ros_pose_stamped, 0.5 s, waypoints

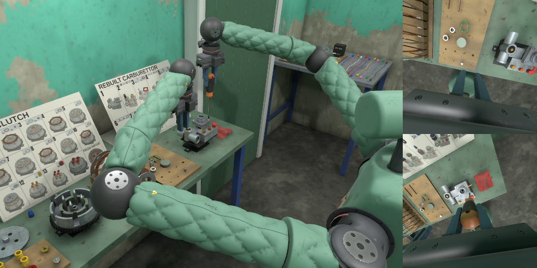R 782 -180 1117, 0 0 -100, -22 -97 0, 31. L 733 44 1027, 0 0 -100, 0 -100 0, 21. Base. Camera 49 835 1626, 52 -68 -52, -79 -61 2
right_pose: {position: {x: 0.7820, y: -0.1802, z: 1.1173}, orientation: {x: 0.994, y: -0.112, z: 0.001, w: 0.001}}
right_gripper: {position: 0.0310}
left_pose: {position: {x: 0.7328, y: 0.0441, z: 1.0274}, orientation: {x: 1.000, y: -0.002, z: 0.000, w: 0.002}}
left_gripper: {position: 0.0208}
base: {forward: 0.0000, left: 0.0000, turn_left: 0.000}

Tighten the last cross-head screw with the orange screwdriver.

right_pose: {position: {x: 0.7814, y: -0.1804, z: 1.1134}, orientation: {x: 0.997, y: -0.071, z: 0.000, w: 0.000}}
right_gripper: {position: 0.0000}
left_pose: {position: {x: 0.7325, y: 0.0443, z: 1.0273}, orientation: {x: 1.000, y: -0.002, z: 0.000, w: 0.002}}
